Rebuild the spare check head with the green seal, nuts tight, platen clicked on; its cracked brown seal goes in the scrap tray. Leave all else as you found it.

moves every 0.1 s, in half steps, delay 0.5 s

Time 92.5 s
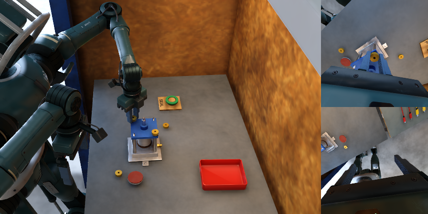C541 R449689408500600499483499402110e413646343 L477744511499600499549501587023e454671581

L506492499502384500500e503496495
L504494499502384500500e501498498
L502498501501384498500
L502500501500384498500
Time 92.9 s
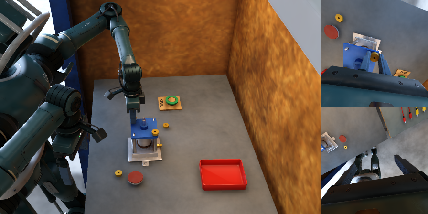C541 R449689408500600499483499402110e413646343 L477744511499600499467501594023e454671581

L502500500500410500500
L502500500500456502500
L500500500500488500500
hold
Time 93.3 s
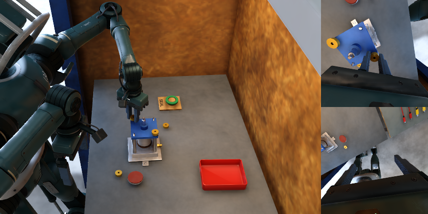C541 R449689408500600499483499402110e413646343 L477743511500600500403500526023e454671581

hold
L500488502500508500500e499486496
L503476503500520500500e495488503
L510470518500554500500e484490510
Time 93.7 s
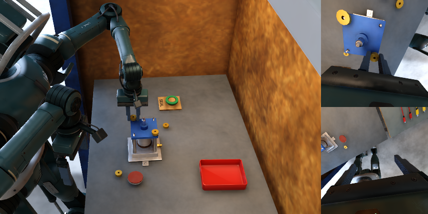C541 R449689408500600499483499402110e413646343 L477743511499600499400499496023e454672581

L517474537500586502500
L526488558500598500500
L533508572500598500500
L535532578500600500500
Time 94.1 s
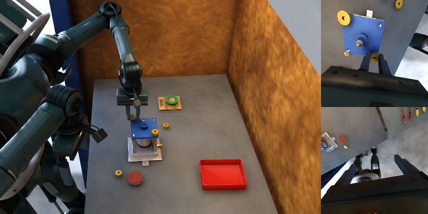C541 R449689407500600499483499402110e413646343 L478739511500600499400500507023e453670581

L534552574500604500500
L529570563500608498500e482520510
L524582552500608498500e495516503
L519590539500608498500e507514496
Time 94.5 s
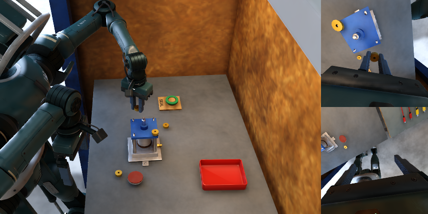C541 R449689408500600499483499402110e413646343 L483738522499600499423500564023e445672587

L512596526500608500500e519516492
L506588515500606500500e522516489
Re500500500 L504574507500604498500e518520490
L501552504498576499500e509520494
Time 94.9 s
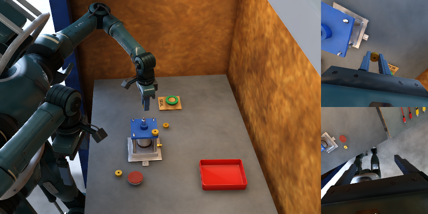C541 R449689408500600499483499402110e413646343 L490752536499600499490501600023e441676590

L500532500498538500500
L500516500500512500500
hold
hold
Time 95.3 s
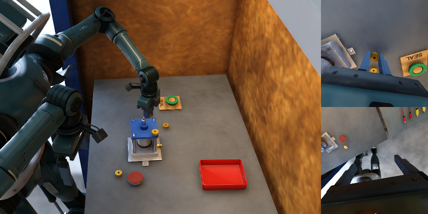C541 R449689408500600499483499402110e413646343 L492771540499600500563501577023e445680587

L500502500500500500500
L500502500500500500511
hold
hold
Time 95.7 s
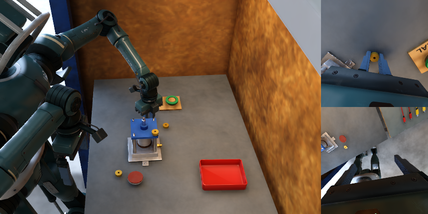C541 R449689407500600499483499402110e413646343 L492775540499600500576501565023e446682587

hold
hold
hold
L500470498500522500505
L501440496498546500500
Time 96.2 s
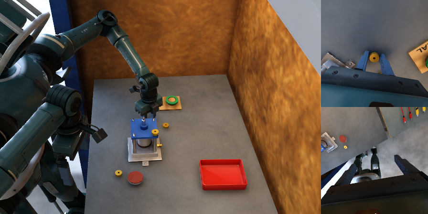C541 R449689408500600499483499402110e413646343 L492775540499600500576501565034e446682587

L502418491498572500500
L502410483500592500500
L504408472500602500500
L506410464500604502500
L508414455500604502500e522468487
L508420447498604500500
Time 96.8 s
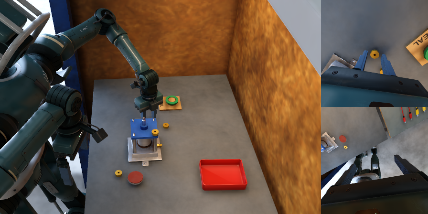C541 R449689408500600499483499402110e413646343 L492767540500600499589501546039e443680589

L510426438498604500500
L511434432500604500500
L513442423500602500500
L513452417500602500500e557468446
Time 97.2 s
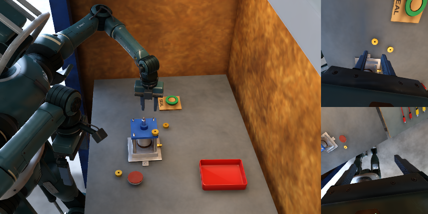C541 R449689408500600499483499402110e413646343 L493745532500600500593500464039e444675588

L514470412500604500500e558470439
L514492412498604500500
L511518424498604500500
L509540440500602500500
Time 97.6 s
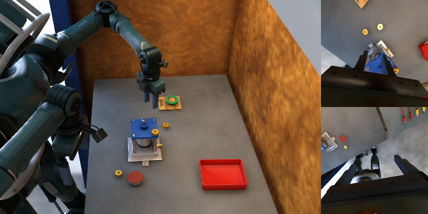C541 R449689408500600499483499402110e413646343 L494732520500600500550500413039e454669581

L507562461500602500500e531524464
L505572478498596500500e520528479
L500564492498562500500
L500548498
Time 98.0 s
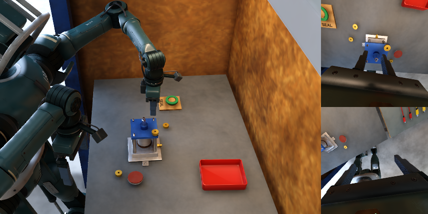C541 R449689407500600499483499402110e413646343 L497727501499600499475499403039e465666568

L500524500
L500508500
hold
hold
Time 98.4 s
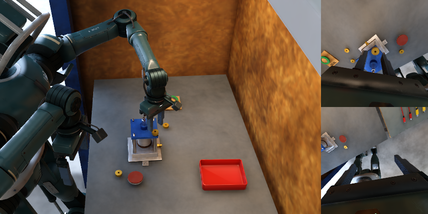C541 R449689408500600499483499402110e413646343 L498740493499600500418499442039e470671562

hold
L501500498500500500461
hold
hold
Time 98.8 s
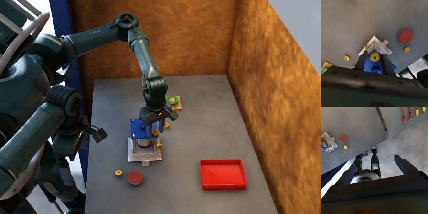C541 R449689408500600499483499402110e413646343 L498745493499600499416499445039e471673562

hold
hold
hold
L500500500500454500500
L500500500500408500500
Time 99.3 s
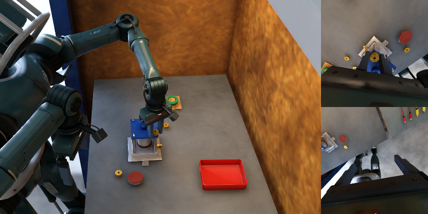C541 R449689408500600499483499402110e413646343 L498745493499600499416499446024e471673561

L500500500502390500500e500496500
L500500500502388500500
L500500498502388500500
L500500498500388500500e501494496
L500500498500388500500
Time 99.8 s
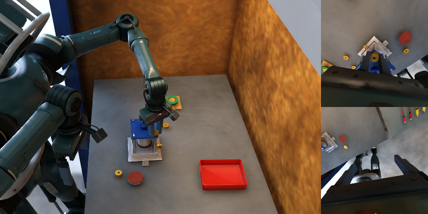C541 R449689408500600499483499402110e413646343 L498745493499600499431499428024e471673562

L500500498500388500500
L500500498500386500500
L500500498502388500500e501494498
L499500496502388500500
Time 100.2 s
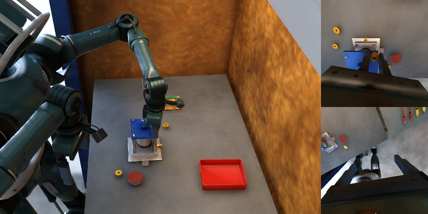C541 R449689408500600499483499402110e413646343 L499745493499600499506499400023e471672561

L501500496500388500500
L501500496500388500500
L501500496500388500500e500494500
L501500496500388500500
